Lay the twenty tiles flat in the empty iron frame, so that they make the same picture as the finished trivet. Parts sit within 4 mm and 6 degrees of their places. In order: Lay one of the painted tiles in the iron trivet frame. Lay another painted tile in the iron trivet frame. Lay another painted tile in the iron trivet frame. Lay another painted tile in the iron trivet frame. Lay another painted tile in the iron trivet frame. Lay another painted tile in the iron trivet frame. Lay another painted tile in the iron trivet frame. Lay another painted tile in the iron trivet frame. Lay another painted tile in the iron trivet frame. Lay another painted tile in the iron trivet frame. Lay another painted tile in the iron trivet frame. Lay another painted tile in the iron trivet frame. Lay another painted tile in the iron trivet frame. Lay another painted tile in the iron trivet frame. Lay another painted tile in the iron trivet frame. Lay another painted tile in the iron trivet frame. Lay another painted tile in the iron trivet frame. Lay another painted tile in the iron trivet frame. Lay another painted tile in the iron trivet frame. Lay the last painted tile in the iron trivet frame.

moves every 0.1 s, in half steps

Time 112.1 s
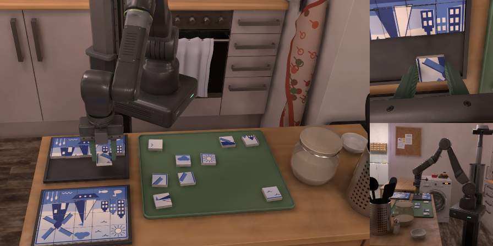C536 R451694467500600500599500514041e477571528

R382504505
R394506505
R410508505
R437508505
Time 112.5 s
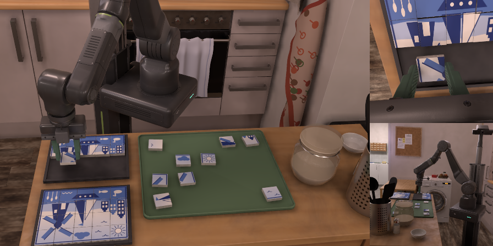C536 R427696468500600500599500514041e465575526

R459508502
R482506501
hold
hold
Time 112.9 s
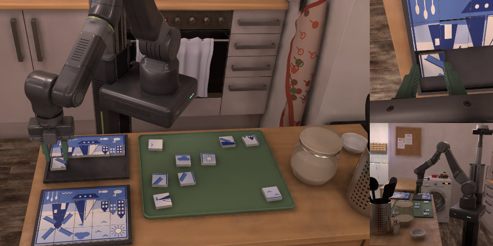C536 R422697468500600500599500514037e462577524

hold
hold
R502492500500500500517
R504486501
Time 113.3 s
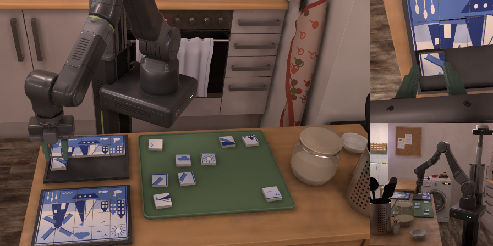C536 R422696468500600500599500514038e462577525

R504486501
R504492501
hold
R502498500
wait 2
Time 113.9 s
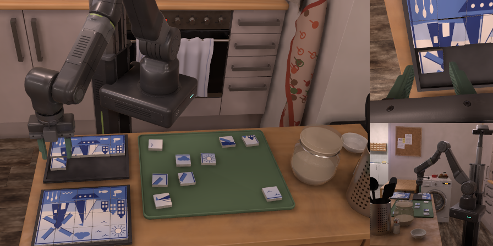C536 R422695467500600500599500514054e463576525

hold
hold
R504500501
hold
R504500501
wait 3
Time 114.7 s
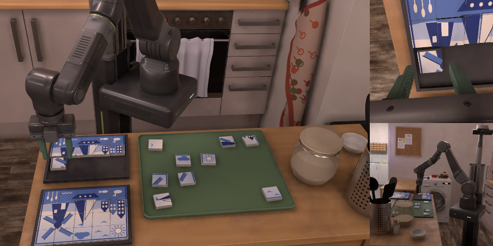C536 R423695467500600500599500514054e463576525

R502504502500500500460
R502508502500500500460
R499514504500500500460
R499516504500498500500
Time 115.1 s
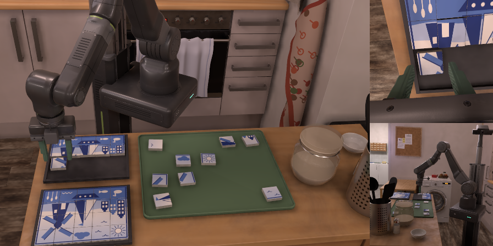C536 R422697467500600500599500514042e462577524

R502514502500498500470
R502512500
R502510500
R502506502
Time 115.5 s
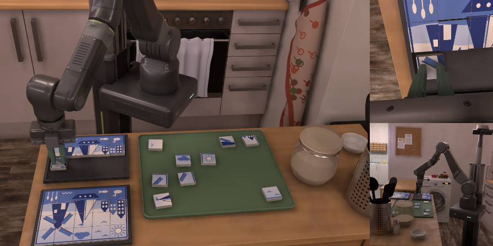C536 R422700468500600500599500515012e462578523

R497502506
R493500507
R493500507
R493500507
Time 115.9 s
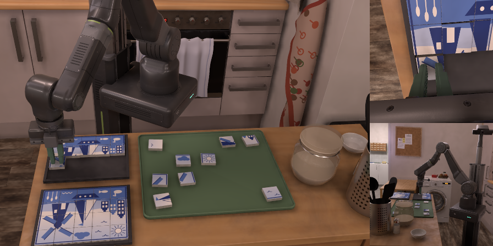C536 R421701468500600500599500515012e461578523

R497496506
R499490504500500500540
R502480502500500500540
R502476500500500500540
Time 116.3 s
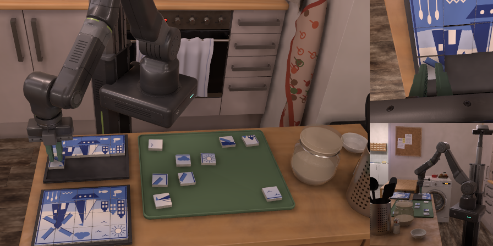C536 R420699469500600500599500515012e461577524

R502484500500500502540
R502494500500500500526
R502498502500500500500
hold
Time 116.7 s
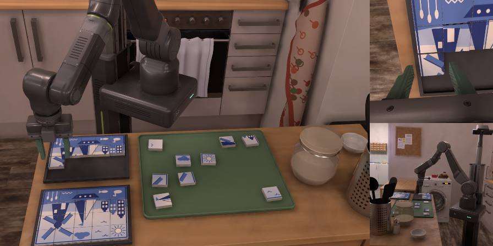C536 R420697469500600500599500515055e461576525

hold
hold
R518498505500494500500
R537496509500488500500
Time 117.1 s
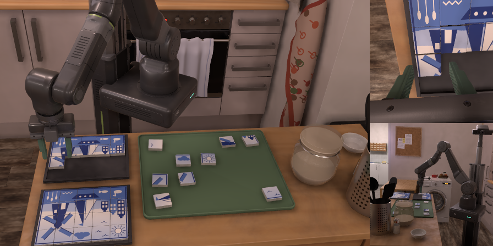C536 R423696470500600500598500518055e462576526

R562494515500478500500
R584496520500468500500
R605496527500462500500
R619496531500456500500
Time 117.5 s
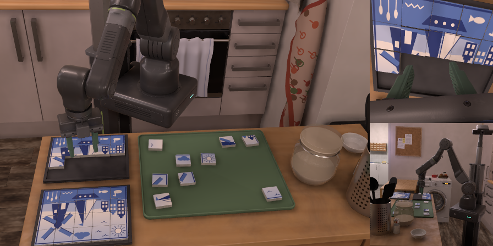C536 R442696475500600500591500542055e472571530

R625498532500454500500
R625498532500454500500
R623498532500454498500
R623498532500454498500
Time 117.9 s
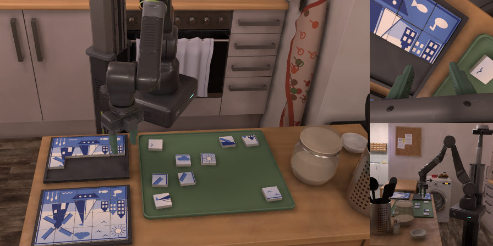C536 R470695482500600500570500571055e485566537

R625498532500454498500
R625500532500454500500
R625500532500454500500
R625500532500454498500
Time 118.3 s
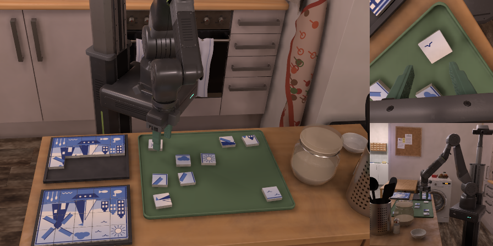C536 R497696489499600500541501591055e497563544

R623500530500454498500
R623500530500454498500
R625502532500452498500
R623502532500454498500
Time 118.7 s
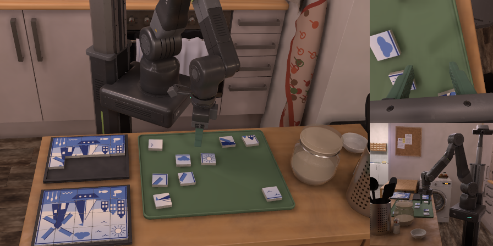C536 R524696496499600500506500600055e509563549

R611502528500460498500
R594502524500466498500
R568502516500474498500
R543502510500484500500
